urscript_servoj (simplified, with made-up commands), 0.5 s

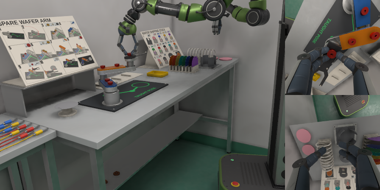R joints 40 -14 131 -38 -99 -121, 263 -462 230, 0 0 -100, 37 93 0, 31, tips 0 -25 145, 12 24 146, -12 24 147. L joints 2 28 75 -8 -64 -168, 704 256 209, 0 0 -100, 97 23 0, 15, tips 0 17 145, 12 -17 147, -12 -14 147. Torso joints 816. Base. Camera 299 1546 403, 25 -92 -30, -97 -24 -6
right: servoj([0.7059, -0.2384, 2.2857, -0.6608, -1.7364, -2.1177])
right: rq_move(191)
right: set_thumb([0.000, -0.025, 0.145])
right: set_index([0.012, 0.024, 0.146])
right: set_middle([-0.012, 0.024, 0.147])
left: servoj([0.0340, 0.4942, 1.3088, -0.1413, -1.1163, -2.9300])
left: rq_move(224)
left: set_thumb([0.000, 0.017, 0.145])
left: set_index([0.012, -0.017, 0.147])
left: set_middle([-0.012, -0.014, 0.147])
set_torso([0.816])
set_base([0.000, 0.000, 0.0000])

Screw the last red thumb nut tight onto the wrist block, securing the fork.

right: rq_move(192)
right: set_index([0.012, 0.024, 0.147])
left: servoj([-0.0076, 0.5280, 1.2613, -0.4170, -1.2231, -2.4818])
left: rq_move(217)
left: set_thumb([0.000, 0.019, 0.145])
left: set_index([0.012, -0.019, 0.147])
left: set_middle([-0.012, -0.017, 0.147])
set_base([0.000, 0.000, 0.0003])
